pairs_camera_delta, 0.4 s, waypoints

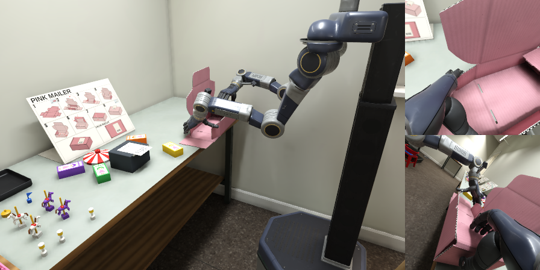R 137 -152 1491, -22 97 11, -58 -4 -81, 61, tips 15 4 124, 21 80 125, 4 80 125, -12 81 122, -28 83 109. L 6 -31 1309, 46 56 69, 84 -2 -55, 96, tips 16 36 106, 22 -130 106, 4 -131 108, -13 -130 104, -30 -124 85. Base. Camera 1324, -2 -91 -41

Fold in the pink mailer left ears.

R: position x=-3 y=+5 z=-1 rotation rx=+1.3 ry=-4.3 rz=-3.0 grip=-18 thumb thumb_x=+0 thumb_y=+8 thumb_z=+0 index index_x=+0 index_y=-1 index_z=+0 middle middle_x=+0 middle_y=+0 middle_z=+0 ring ring_x=+0 ring_y=-1 ring_z=+0 little little_x=+0 little_y=-1 little_z=+0 | L: position x=+0 y=+2 z=+0 rotation rx=+0.1 ry=+0.1 rz=+0.2 thumb thumb_x=-1 thumb_y=-2 thumb_z=+1 index index_x=+0 index_y=+0 index_z=+1 middle middle_x=+0 middle_y=+0 middle_z=+0 little little_x=+0 little_y=-2 little_z=-1 | base forward=+0 left=+0 turn_left=+0.0
